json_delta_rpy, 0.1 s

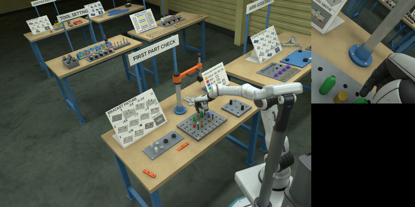R 695 179 67, 0 1 -100, 92 39 1, 22, tips 21 36 177, 22 97 178, 9 62 101, -14 57 90, -31 56 81. Base. Camera -630 732 1211, 81 -13 -57, -25 -96 -14

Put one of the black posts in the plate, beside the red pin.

{"arm": {"little": {"little_x": 0.5, "little_y": 0.2, "little_z": 1.1}}}
